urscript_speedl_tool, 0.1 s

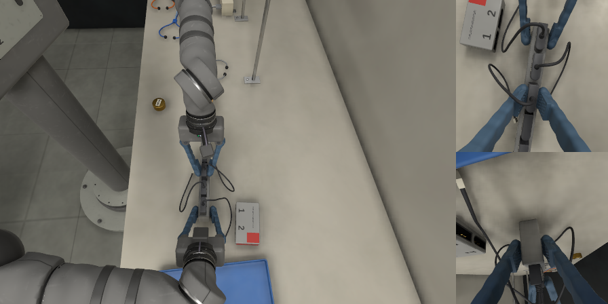R -35 654 155, -1 68 74, -100 0 -1, 29. L -38 604 261, 1 95 -30, -100 1 -1, 13. Camera 1499, 4 89 46, 100 -4 0

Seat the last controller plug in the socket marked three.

speedl(in_tool([0.000, 0.000, 0.000, 0.00, 0.00, 0.00]), a=5) # right
rq_move(216) # right
speedl(in_tool([-0.002, 0.003, 0.049, 0.00, 0.00, 0.00]), a=5) # left
rq_move(255) # left
